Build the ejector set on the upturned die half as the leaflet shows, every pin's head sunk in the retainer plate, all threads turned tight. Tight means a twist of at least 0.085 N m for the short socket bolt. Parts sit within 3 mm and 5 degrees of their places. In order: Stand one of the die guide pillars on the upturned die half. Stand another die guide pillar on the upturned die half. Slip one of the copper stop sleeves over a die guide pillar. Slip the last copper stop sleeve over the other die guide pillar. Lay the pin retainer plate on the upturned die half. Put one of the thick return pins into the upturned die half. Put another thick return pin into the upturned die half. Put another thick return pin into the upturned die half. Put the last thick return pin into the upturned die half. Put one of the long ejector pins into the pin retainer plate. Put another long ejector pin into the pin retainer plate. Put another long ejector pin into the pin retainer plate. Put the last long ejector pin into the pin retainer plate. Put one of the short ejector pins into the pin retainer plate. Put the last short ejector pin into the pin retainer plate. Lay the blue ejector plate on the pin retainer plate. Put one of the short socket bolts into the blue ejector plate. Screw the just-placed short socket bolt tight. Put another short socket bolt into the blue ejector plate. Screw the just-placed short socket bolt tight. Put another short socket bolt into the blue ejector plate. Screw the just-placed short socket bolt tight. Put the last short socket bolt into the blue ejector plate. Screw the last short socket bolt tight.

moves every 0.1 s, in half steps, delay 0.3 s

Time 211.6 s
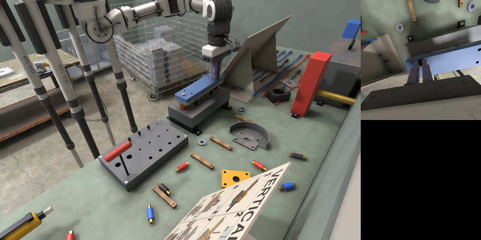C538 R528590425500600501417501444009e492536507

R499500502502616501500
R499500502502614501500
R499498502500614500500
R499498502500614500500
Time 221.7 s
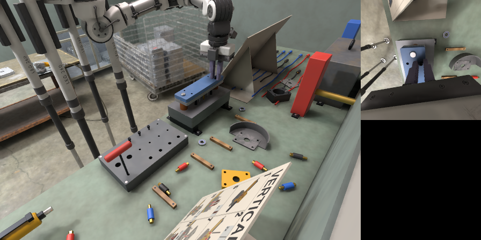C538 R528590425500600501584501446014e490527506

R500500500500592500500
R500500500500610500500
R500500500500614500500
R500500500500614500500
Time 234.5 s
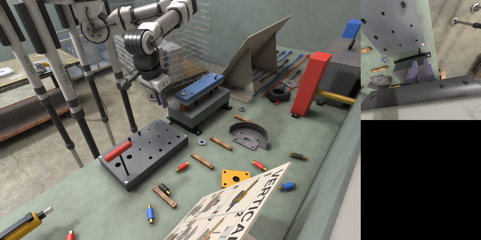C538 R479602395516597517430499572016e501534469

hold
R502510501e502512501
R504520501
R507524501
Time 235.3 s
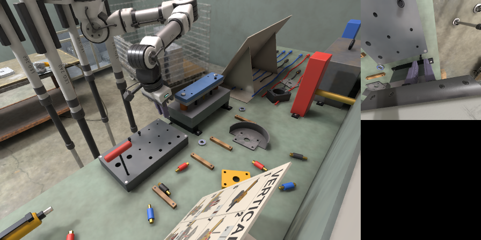C538 R480609395516597516430499572016e502538469

R506536505
R505530507
R503526505
R503520503
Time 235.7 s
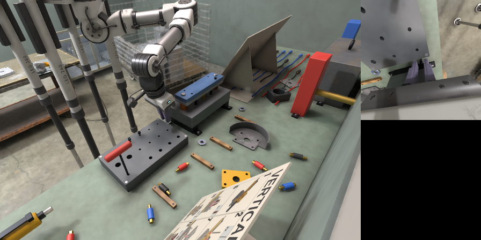C538 R481618396516597517430499572016e502542470

R503516503
R502512501
R502508501
hold
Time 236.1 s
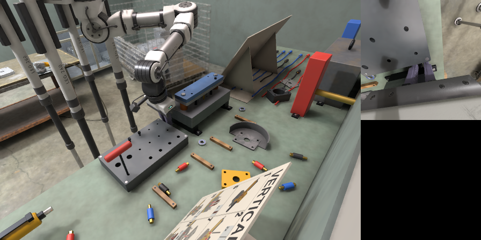C538 R482621397516597516430499572016e502544470

hold
R500500500
hold
R500500500500500500484
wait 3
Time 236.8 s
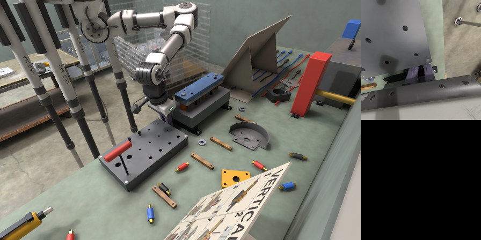C538 R482622397516597516430499572016e502544470

hold
hold
R497488497
R495472496
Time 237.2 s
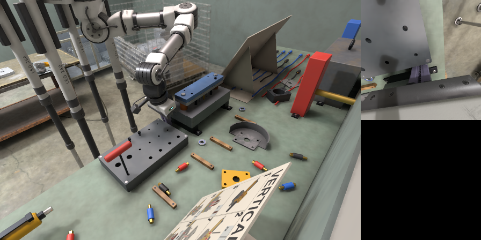C538 R482622397516597516430499572003e502544470

R494456492
R491444489
R487432478
R483430465e497474463
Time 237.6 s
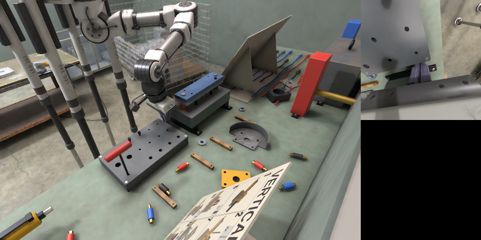C538 R481617396516597516430499572003e502542470

R479450435500498500500
R475478406500496500500
R474498389500496500500
R475506387500496500500
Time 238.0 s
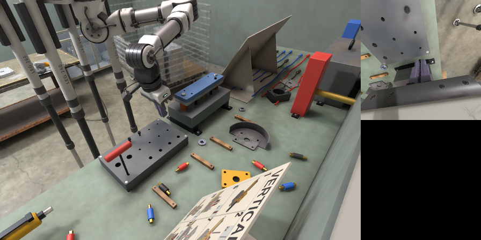C538 R478605389516597516430499571003e501537462

R477512394498496499500
R480520407498496499500
R488528437
R496530471
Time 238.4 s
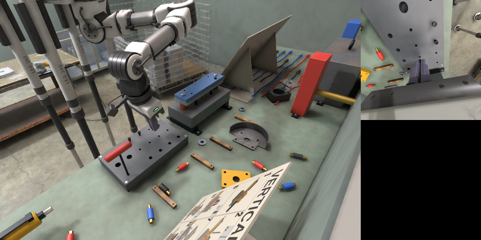C538 R473605366515597518428499569003e497538439

R501520493
hold
hold
hold
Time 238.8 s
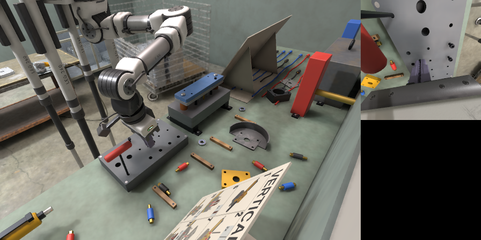C538 R471610358516597517427500568003e495541431

R502504501
R502508501
R500510500
R500510500498500499500
R500508500
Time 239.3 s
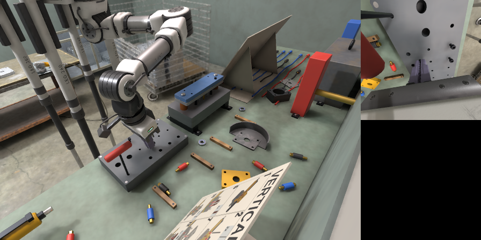C538 R471611358516597517427500568003e495541431

R500508500
R500506500
R500506500
R500502500
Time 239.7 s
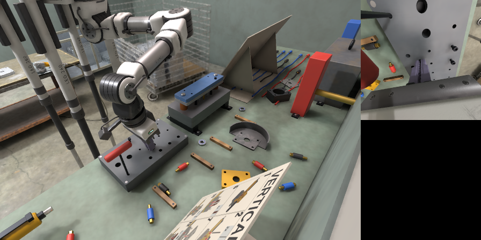C538 R471613358516597516427501568003e495542431

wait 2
R500500500500498500516
hold
R500500500500500500500
hold
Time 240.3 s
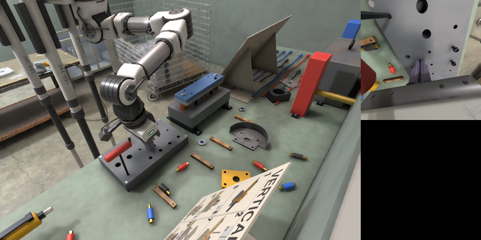C538 R471613358516597516427501568003e495542431

hold
hold
hold
hold
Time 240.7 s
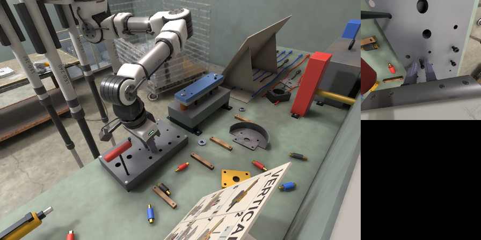C538 R471613358516597516427501568019e495542431

hold
hold
R503490503
R505480507499500502500
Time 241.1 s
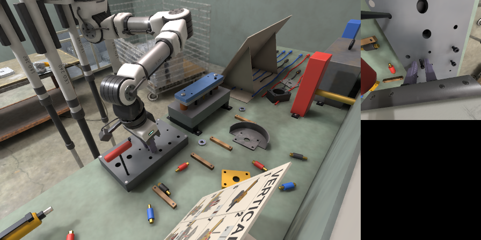C538 R471613358516597516427501568019e495542431

R505480507491500508500
R503490503484500515500
R502498501478498520500
R498498499475498523500e521538565
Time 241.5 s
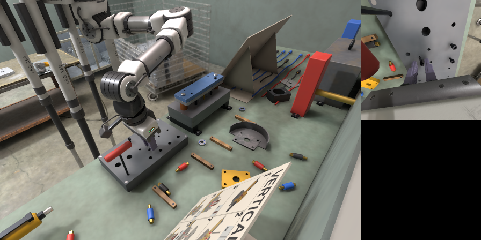C538 R472611359514598514427501568019e496541434

R498498499474498525500
R500496497472500526500
R500496497471498525500
R498496499472498524500
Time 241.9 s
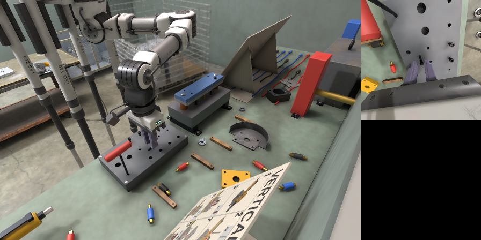C538 R472610359496600495426500567019e500548446

R498496499474498525500
R500496500474500525500
R500496500474498525500
R498494499471498525500
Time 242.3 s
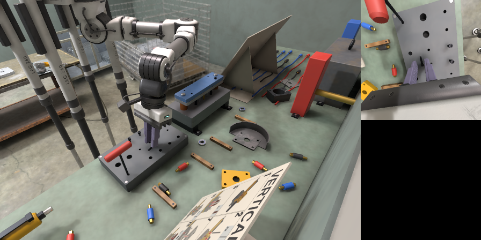C538 R471609358479595476425500566019e501557459

R498494499471498525500
R500494497472500524500
R500494497475500523500
R501496498478498520500
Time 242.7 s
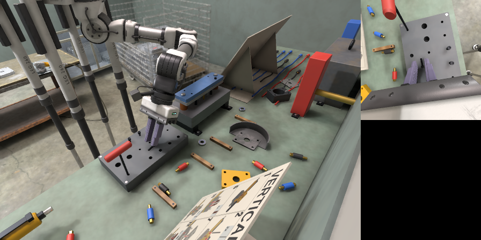C538 R471608358464583458424501566019e500569471

R505502507486498514500
R508506509
R505506507
hold
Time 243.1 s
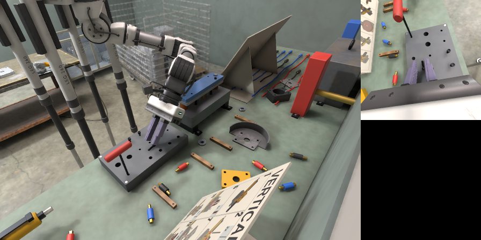C538 R471608359455572447424500565019e496580478

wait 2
R499504502
R497510500
R497512500
R498510499
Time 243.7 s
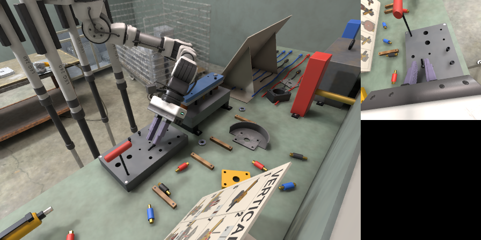C538 R472609359455572447424500565019e495581479

R500510500500498500500
R500512500
R500510500
R500508500
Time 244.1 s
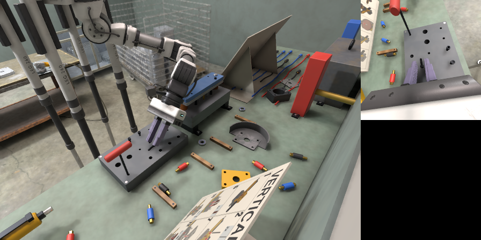C538 R471611359455572447424500565019e495582479

hold
R500502500
R500500500500500500481
hold
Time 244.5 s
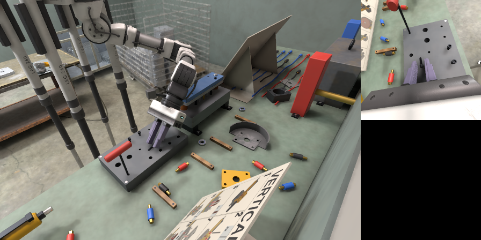C538 R471613359455572447424500564019e494583480

hold
hold
hold
hold
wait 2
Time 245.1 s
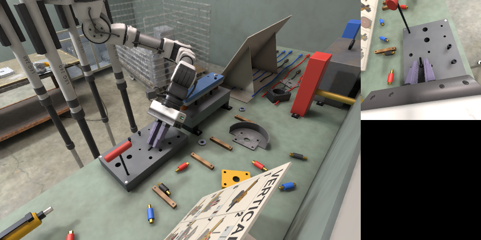C538 R471613359455572447424500564009e494583480

R500486500
R502468501
R505438507
R508414515
R520402532
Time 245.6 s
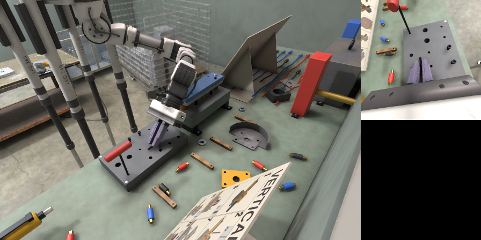C538 R472608359455572447423500564009e495581480

R530406549500502500500
R539424562503502497500
R541446566508504491500
R536470557514506480500
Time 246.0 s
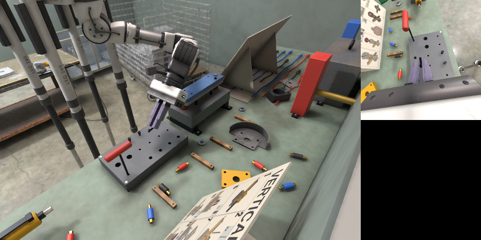C538 R475592365455572447424500564009e497572483

R529486543520510473500
R524494534523510470500
R526496535524510468500
R527498539524510468500
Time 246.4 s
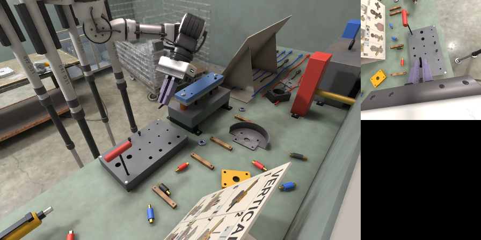C538 R483583378464583457427504568009e498562489

R529496540524510468500
R530496542523510470500
R530498542523510470500
R532498546524510468500
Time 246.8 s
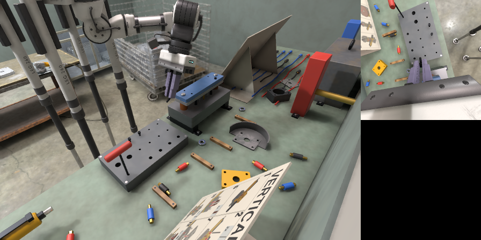C538 R488583385480594472433507574009e499548489

R534498547524510468500e496456502
R537498552523510467500
R542498559523510470500
R545496564523510470500
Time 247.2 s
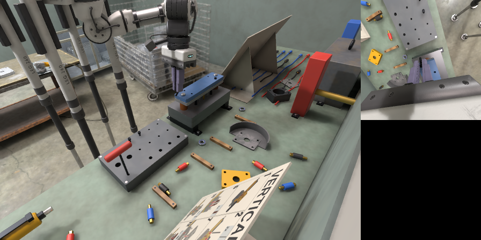C538 R496582395502600491441508580009e499538489

R546494563523510470500
R546496563524510468500
R546496563524510468500
R545494562523510467500
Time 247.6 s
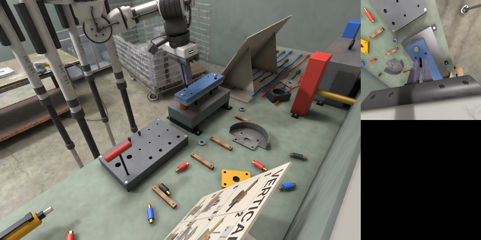C538 R504581406521598504448507585009e496530494

R543492560523510467500
R534492547523508470500
R525494532523508470500
R525498532518508476500
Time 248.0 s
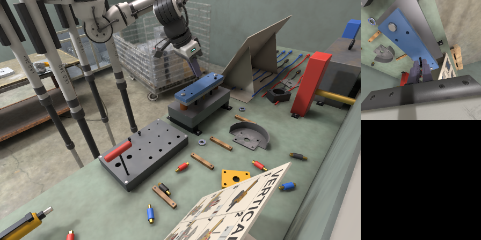C538 R513580419543588518455504589009e492522498

R529504540513506482500
R526514538
R516520524503500497500
R508516509
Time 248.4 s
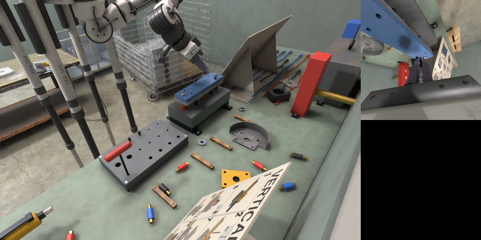C538 R519579426559577526460499592009e490516500

R503506503
hold
hold
R500502500
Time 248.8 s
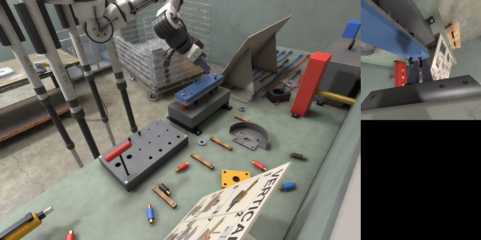C538 R521582430560576527460499592009e489517502

R499508502
R497510500
R497512500
R497510500502500501500
R499508502e503508500
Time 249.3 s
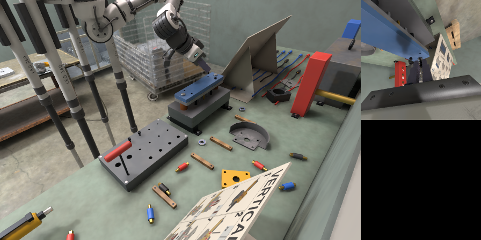C538 R521583430560576527460499592009e489518502

R500504500e503508500
R500504500
hold
R500504500
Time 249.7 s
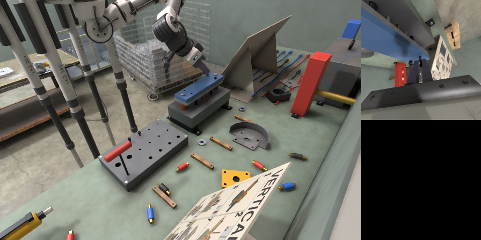C538 R520585430559576527460498592009e490519502

R500504500
R500506500
R500506500
R500508500
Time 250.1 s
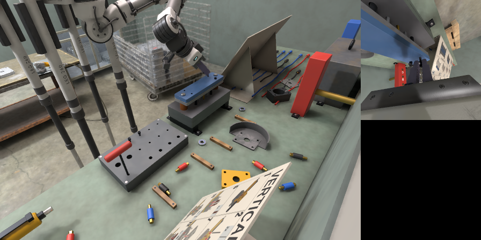C538 R520586430559576527460498592009e490519501

R500510500
R500512500
hold
hold
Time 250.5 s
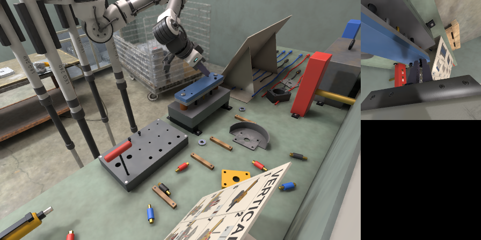C538 R520587430559576527460498592009e490520501

hold
R500500500500500500510
hold
hold
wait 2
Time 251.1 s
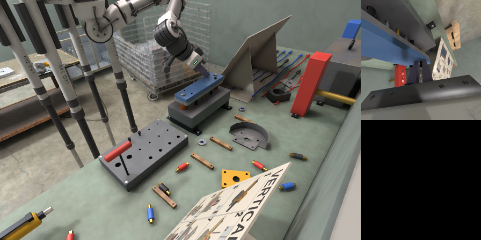C538 R520588430559576527460498592009e490521501

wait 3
R500486500
R500472500499498502500
R502466501495492503500
R503470503489484507500
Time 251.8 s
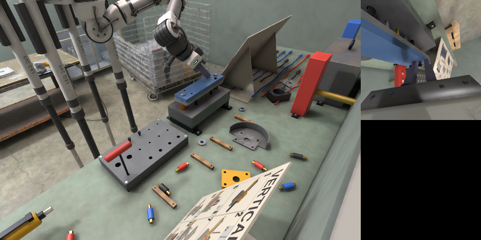C538 R520588430559576527460498592019e490520501

R502482504485476511500
R500492503483470514500
R500498503481468513500
R502500501481468513500
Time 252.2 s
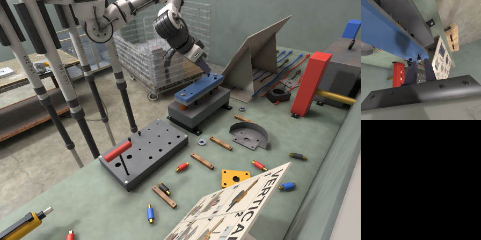C538 R521582430555579527454501589019e489519503

R502500501481468513500e504526511
R502498501480468514500
R500500500481468516500e495496509
R502498501481468516500e491482508
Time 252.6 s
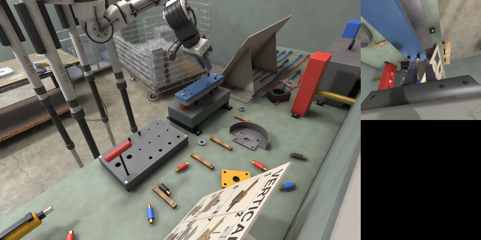C538 R521582431541587527435507575019e490523505

R500498500481468513500
R500500500480468514500
R500500500480468514500
R501500498480466514500
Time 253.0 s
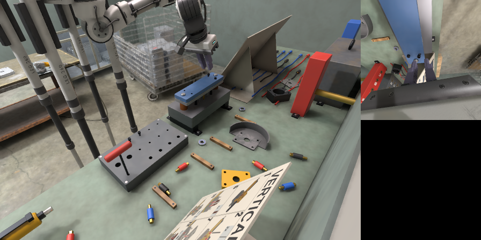C538 R521581431524595521417509555019e489523507

R500500497481468513500
R500500497481468513500
R500500497481470513500
R501500498484472513500
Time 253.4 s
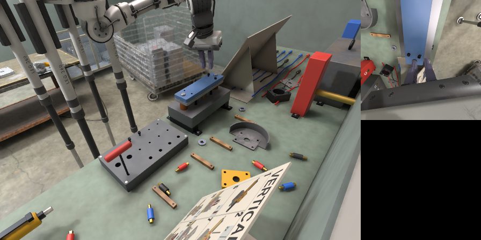C538 R521581431512598513407506536019e488527510

R503506500489482509500
R504512501495490503500
R504512501
R502504501500500500500
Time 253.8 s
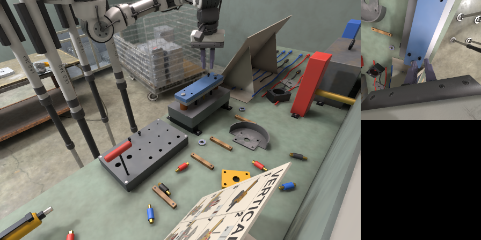C538 R521582430501600502401501514019e487531513

hold
hold
R500508500
R500516500
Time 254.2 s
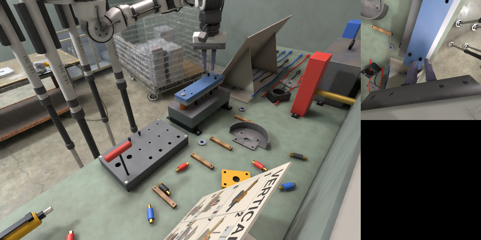C538 R522583431500600501401500513019e487532513

R500526500
R499530502497500500500
R499528502
R502518501
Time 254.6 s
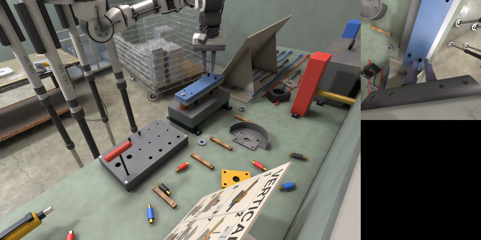C538 R522587430501600501401500513019e488533513

R501508498
hold
hold
R500500503500500500481
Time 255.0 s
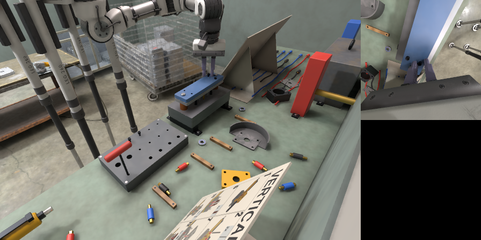C538 R522590431500600500401500513019e487536514

hold
R500500500
hold
hold
hold
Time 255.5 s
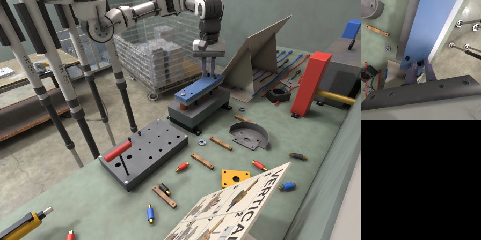C538 R522590431500600500401500513019e487536514

hold
hold
R500500500501510498500
R500500500501524498500
R500500500500554500500
